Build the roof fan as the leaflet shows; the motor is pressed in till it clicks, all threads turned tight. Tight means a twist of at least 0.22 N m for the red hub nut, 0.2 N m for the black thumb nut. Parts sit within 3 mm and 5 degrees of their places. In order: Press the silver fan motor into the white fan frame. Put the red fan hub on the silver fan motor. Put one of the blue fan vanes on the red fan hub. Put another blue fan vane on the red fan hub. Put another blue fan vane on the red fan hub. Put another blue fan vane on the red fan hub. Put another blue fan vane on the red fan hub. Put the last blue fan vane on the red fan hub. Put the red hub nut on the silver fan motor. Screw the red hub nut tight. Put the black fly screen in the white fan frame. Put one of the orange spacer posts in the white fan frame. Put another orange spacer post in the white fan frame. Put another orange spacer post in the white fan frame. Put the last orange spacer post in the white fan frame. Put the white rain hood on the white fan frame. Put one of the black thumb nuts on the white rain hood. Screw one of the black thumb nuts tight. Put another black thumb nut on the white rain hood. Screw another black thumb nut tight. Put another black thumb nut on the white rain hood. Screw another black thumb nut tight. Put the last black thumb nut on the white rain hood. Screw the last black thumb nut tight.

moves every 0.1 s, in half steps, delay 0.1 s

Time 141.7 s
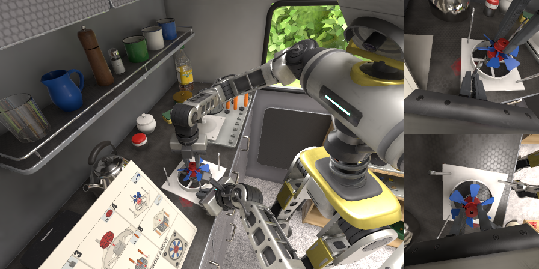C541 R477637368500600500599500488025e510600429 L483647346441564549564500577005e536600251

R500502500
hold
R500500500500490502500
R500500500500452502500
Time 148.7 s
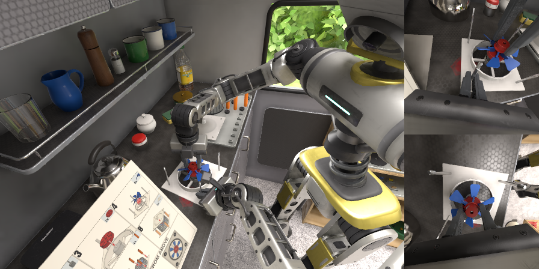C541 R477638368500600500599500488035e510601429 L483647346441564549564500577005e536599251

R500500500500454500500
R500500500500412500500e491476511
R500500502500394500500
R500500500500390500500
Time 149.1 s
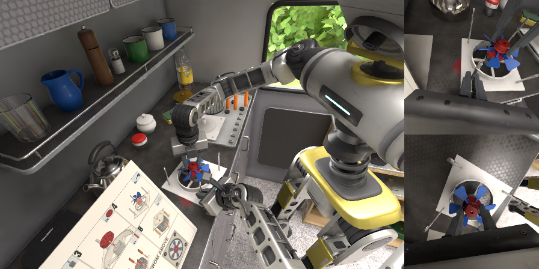C541 R477638368500600500595500531035e509598431 L483647346441564549564500577005e536599251

R500500500500390500500
R498498500500390500500
R500500500500390500500
R500500500500390500500
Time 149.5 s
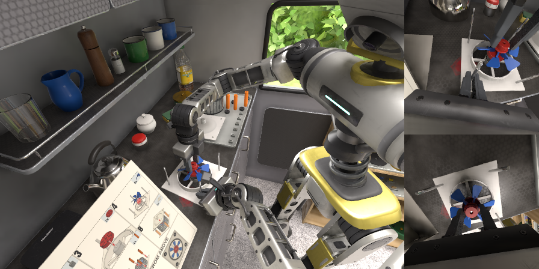C541 R477638368500600500541500591035e508594432 L483647346441564549564500577005e536599251

R500500500500390500500
R500500500500390500500e492478505
R500500500502390500500
R500500500500390500500
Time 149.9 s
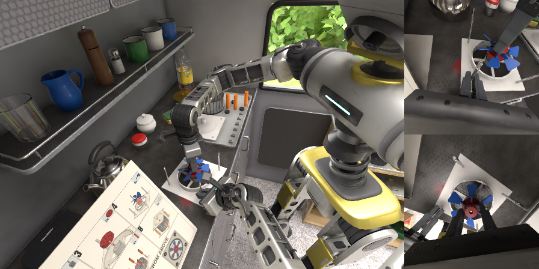C541 R477638368500600500461500592035e507590433 L483647346441564549564500577005e536599251

R500500500500390500500
R500500500500390500500
R500500500500390500500
R500500500500390500500
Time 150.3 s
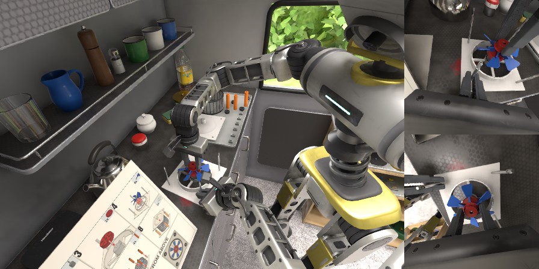C541 R477638368500600500406500533035e506587434 L483647346441564549564500577005e536599251

R500500500500390500500
R500500500500390500500e494482502
R500500500500390500500
R500500500500390500500
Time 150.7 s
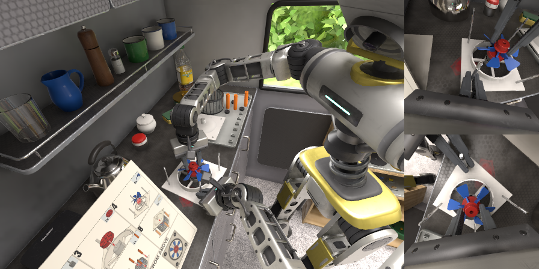C541 R477638368500600500412500453035e505584434 L483647346441564549564500577005e536599251

R500500500500390500500
R500498500500390500500
R500500500500390500500
R500500500500390502500
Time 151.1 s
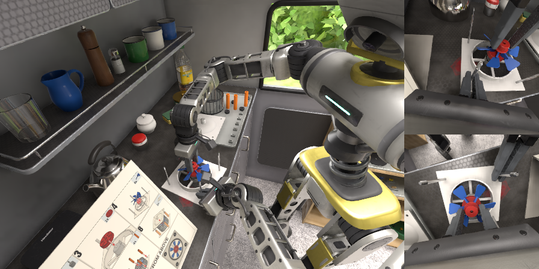C541 R477638368500600500475500403035e504582435 L483647346441564549564500577005e536599251

R500500500500390502500e496484502
R500500500500396500500
R500500500500436498500
R500500500500478500500
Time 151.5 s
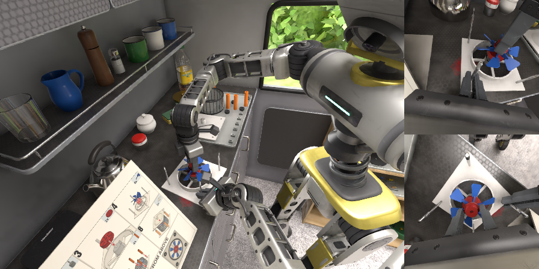C541 R477638368500600500549500413035e503579435 L483647346441564549564500577005e536599251

hold
R500500500500500500500
hold
R500500500500500500464
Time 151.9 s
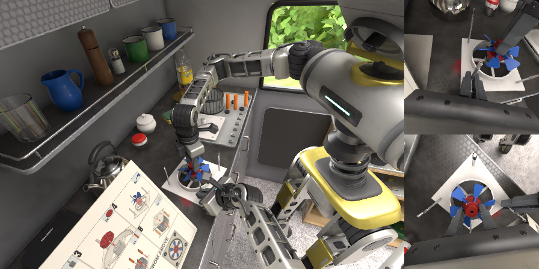C541 R477638368500600500553500415035e503579435 L483647346441564549564500577005e536599251

hold
hold
hold
R500500502500508500500
R500500502500546500500
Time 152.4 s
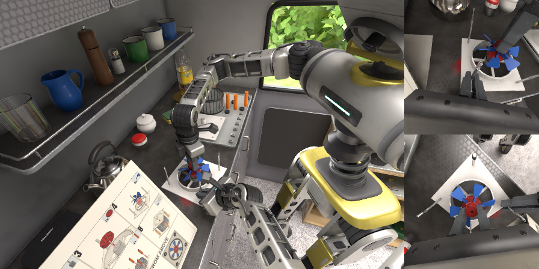C541 R477638368500600500553500415024e503579435 L483647346441564549564500577005e536599251

R500500500500588500500
R500500500500606500500
R500500500500610500500
R500500500500610500500
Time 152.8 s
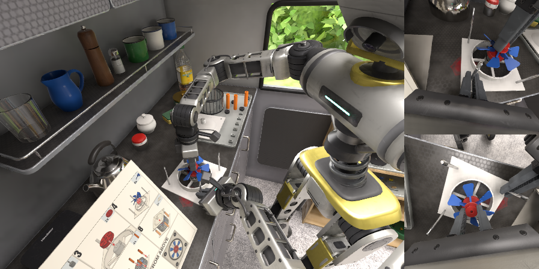C541 R477638368500600500501500400024e504581435 L483647346441564549564500577005e536599251

R500500500500610500500e502506500
R498500500500610500500
R498500500500610500500
R500500500500610500500
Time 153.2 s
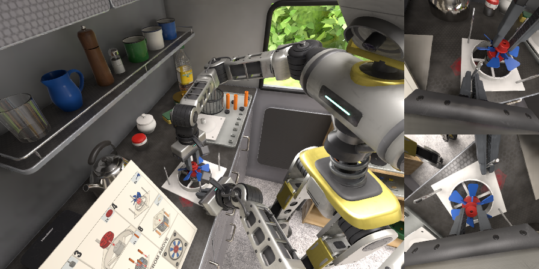C541 R477638368500600500427500431024e504583434 L483647346441564549564500577005e536599251

R500500500500610502500
R500500500500610502500
R500500500500612500500e504510500
R498500500500612500500
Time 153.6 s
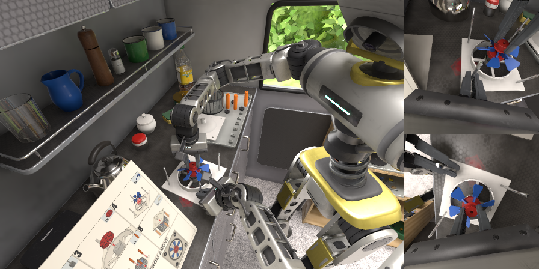C541 R477638368500600500400500507024e505586434 L483647346441564549564500577005e536599251

R498500500500610502500
R500500500500610502500
R500500500500610502500
R498500500500610502500e504512498
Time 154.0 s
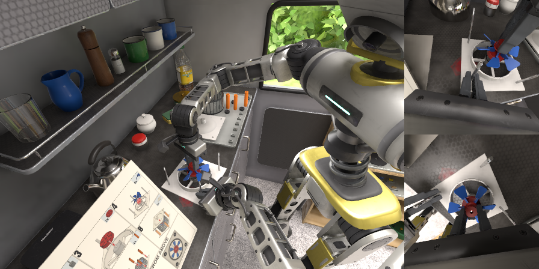C541 R477638368500600500438500578024e506589433 L483647346441564549564500577005e536599251

R498500500500610500500
R498500500500610500500
R500500502500610502500
R500500502500612502500e506512498
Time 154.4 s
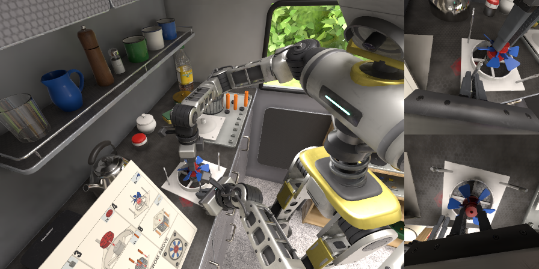C541 R477638368500600500516500599024e507593433 L482647346441564549564500577005e536599251

R500500502500612500500
R498500500500610500500
R498500500500610500500
R500500500500610500500
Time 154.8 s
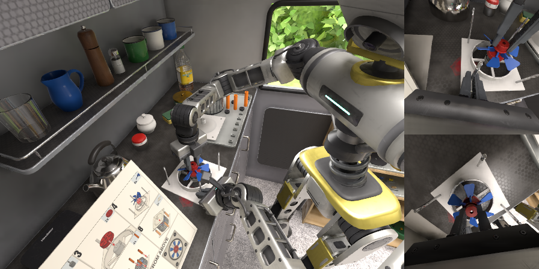C541 R477638368500600500583500555024e509596431 L483647346441564549564500577005e536599252

R500500502500602500500
R500500502500564500500e502508498
R500500500500524500500
hold
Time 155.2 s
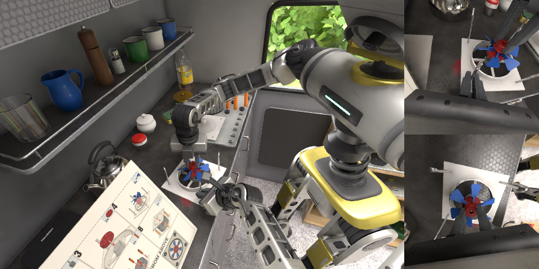C541 R477638368500600500599500490024e510600430 L483647346441564549564500577005e536599251

hold
R500500502500500500512
hold
R500500500
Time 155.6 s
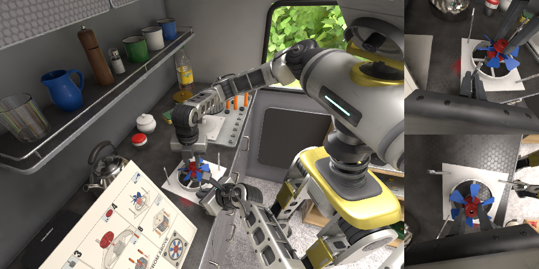C541 R477638368500600500599500488036e510600430 L483647346441564549564500577005e536600251

hold
R500500498500492500500
R500500498500452500500
R500500500500410500500
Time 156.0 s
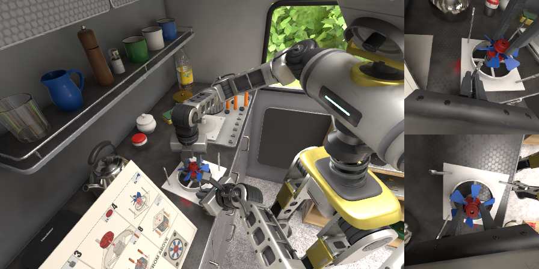C541 R477638368500600500600500494036e510600430 L483647346441564549564500577005e536599251

R500500500500392500500
R500500500500388500500
R500500500500388500500e493476509
R500500500500388500500
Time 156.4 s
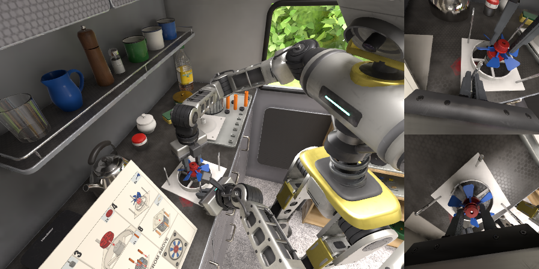C541 R477638368500600500573500568036e508596432 L483647346441564549564500577005e536599251

R500500500500386500500
R500500500500386500500
R500500500500388500500
R500500500500388500500
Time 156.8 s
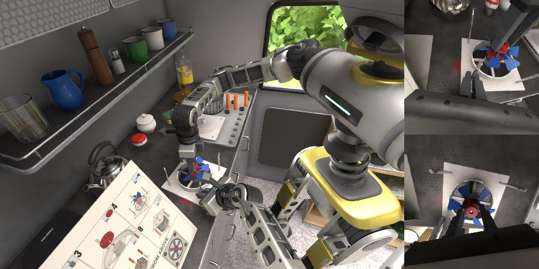C541 R477638368500600500497500600036e507592433 L483647346441564549564500577005e536599251

R500500500500388500500
R500500500500388500500e492478505
R500500500502388500500
R500500500500388500500
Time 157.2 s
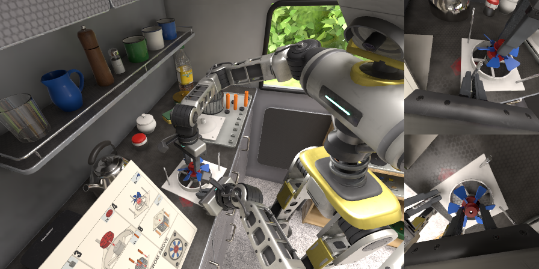C541 R477638368500600500424500564036e506588434 L483647346441564549564500577005e536599251

R500500500500388500500
R500500502500388500500
R500500500500386500500
R500500500500386500500
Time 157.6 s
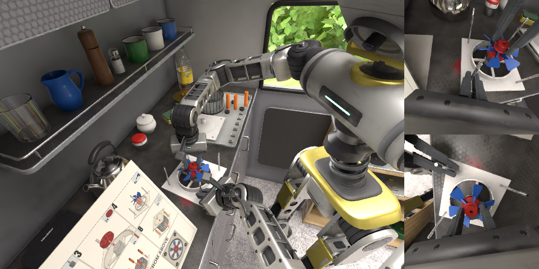C541 R477638368500600500401500486036e505585434 L483647346441564549564500577005e536599251

R500500500500388500500
R500500500500388500500e496484502
R500500500500388500500
R500498500500388500500
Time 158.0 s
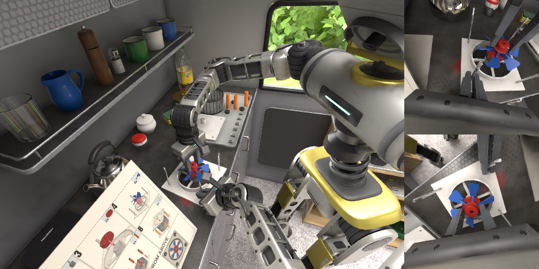C541 R477638368500600500445500416036e504583435 L483647346441564549564500577005e536599251

R500500500500388500500
R500500500500388500500
R500500500500388500500
R500500500500394500500e496486500
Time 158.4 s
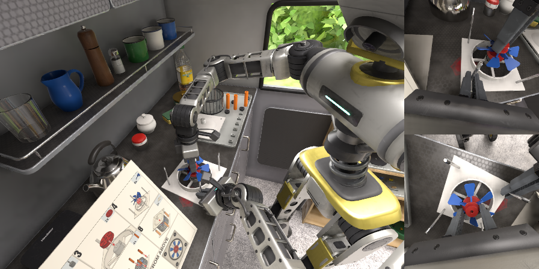C541 R477638368500600500526500403036e504581435 L483647346441564549564500577005e536599251

R500500500500434500500
R500500500500476500500
hold
hold
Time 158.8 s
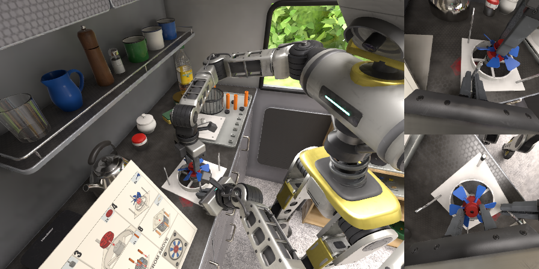C541 R477638368500600500562500422036e503579435 L483647346441564549564500577005e536599251

R500500500500502500464
hold
hold
hold
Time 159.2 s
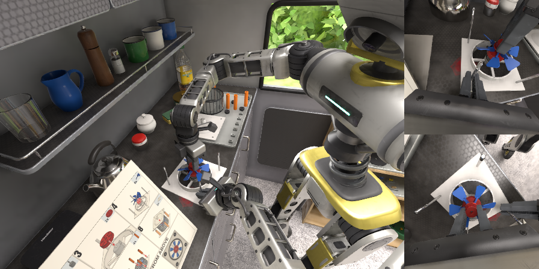C541 R477638368500600500562500421024e503579435 L483647346441564549564500577005e536599251

R498500500500508500500
R498500500500546500500
R500500500500588500500
R500500500500608500500
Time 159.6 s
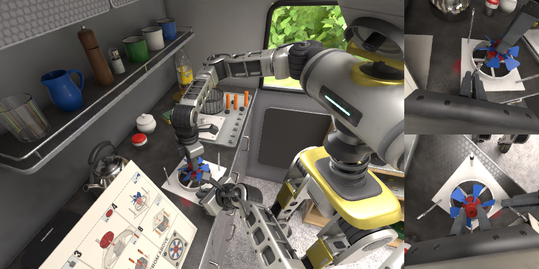C541 R477638368500600500541500409024e503579435 L483647346441564549564500577005e536599251

R500500500500612502500
R500500500500614502500
R500500500500614500500e502506500
R500500500500612500500
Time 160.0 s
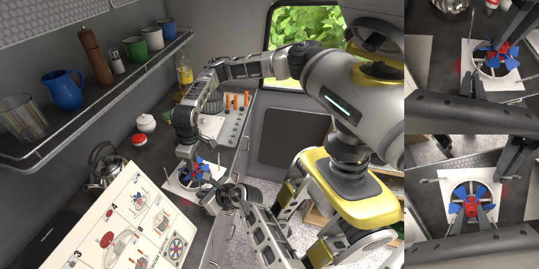C541 R477638368500600500460500409024e504582435 L483647346441564549564500577005e536599251

R500500500500612502500
R500500500500612502500
R498500500500612500500
R498500500500614500500
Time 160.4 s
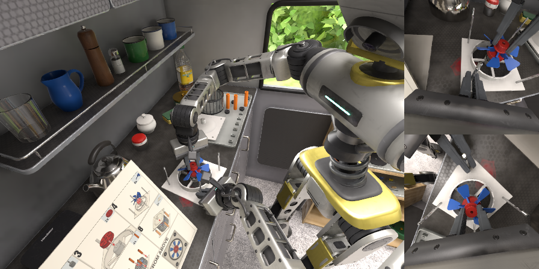C541 R477638368500600500405500469024e505584434 L483647346441564549564500577005e536599251

R500500502500614502500e504508500
R500500502500612502500
R500500502500612500500
R498500500500614500500
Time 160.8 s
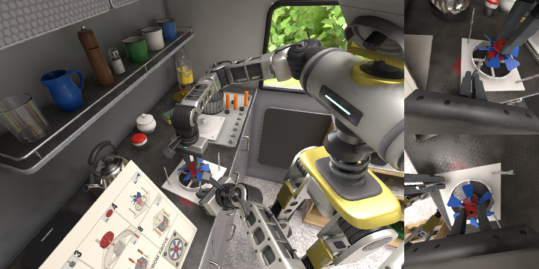C541 R477638368500600500414500551024e506587434 L483647346441564549564500577005e536599251

R498500500500614500500
R500500500500612502500
R500500500500612502500e502510498
R500500500500612500500
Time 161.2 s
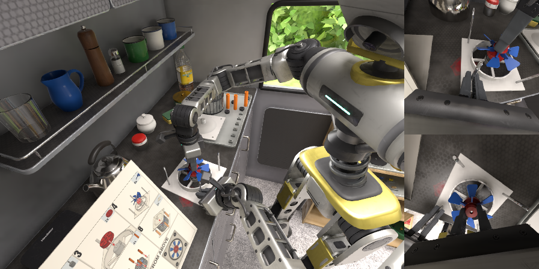C541 R477638368500600500481500598024e507591433 L483647346441564549564500577005e536599251

R500500500500612500500
R500500500500612500500
R500500500500614500500
R500500500500614500500
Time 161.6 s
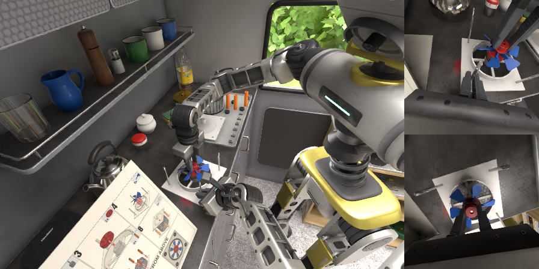C541 R477638368500600500561500579024e508594432 L483647346441564549564500577005e536599251

R500500500500612500500e505514494
R500500500500612500500
R500500500500606500500
R500500500500566500500
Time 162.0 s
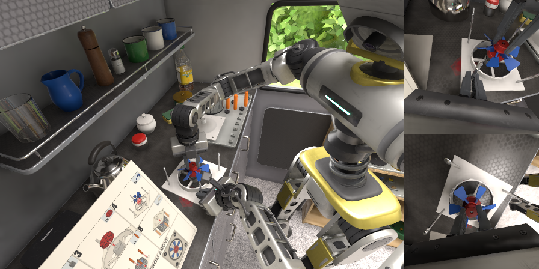C541 R477638368500600500600500508024e509598431 L483647346441564549564500577005e536599251

R498500500500524500500
hold
hold
R500500500500500500512
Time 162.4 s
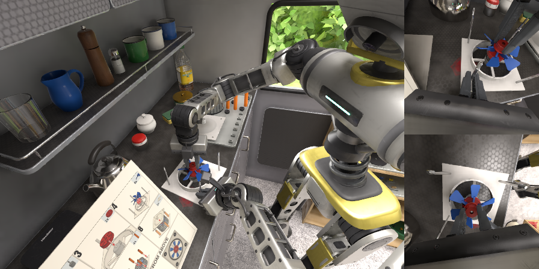C541 R477638368500600500599500488024e510600430 L483647346441564549564500577005e536599251

hold
hold
hold
R500500500500492500500
R500500500500452500500
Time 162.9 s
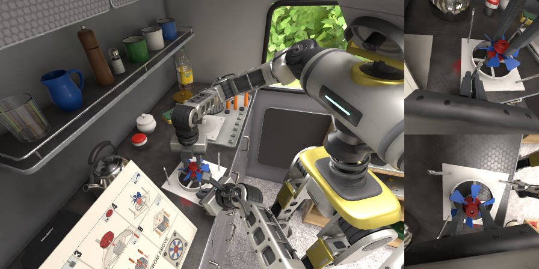C541 R477638368500600500599500488036e510600430 L483647346441564549564500577005e536599251

R500500500500408500500
R500500500500390500500
R500500500500386500500
R500500500500386500500e491474511
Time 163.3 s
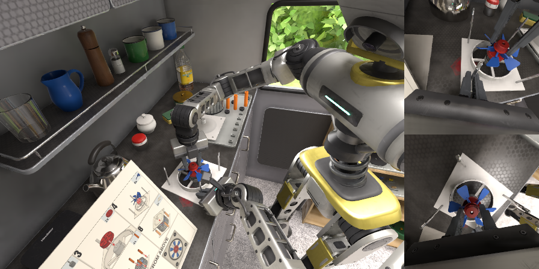C541 R477638368500600500590500543036e509597431 L483647346441564549564500577005e536599251

R500498500500386500500
R500498500500386500500
R500500500500386500500
R500500500500386500500
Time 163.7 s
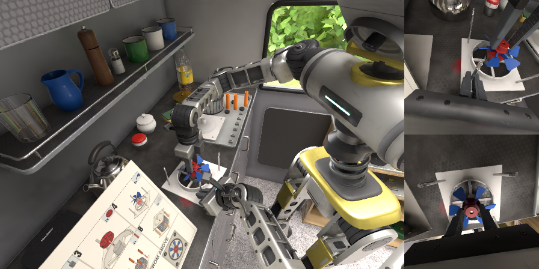C541 R477638368500600500527500596036e507592433 L483647346441564549564500577005e536599251

R500500500502386500500
R500500500500386500500
R500502500500386500500
R500500500500386500500e494480504
